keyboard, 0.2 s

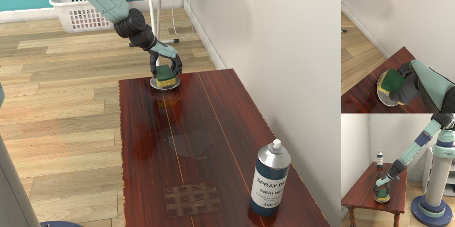R -38 588 1036, 0 100 0, 92 0 39, 49, tips 15 11 125, 21 75 126, 4 74 125, -13 71 122, -28 85 109. Camera 1095, -2 60 80, 100 3 0

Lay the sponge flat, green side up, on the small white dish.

> f4 x15
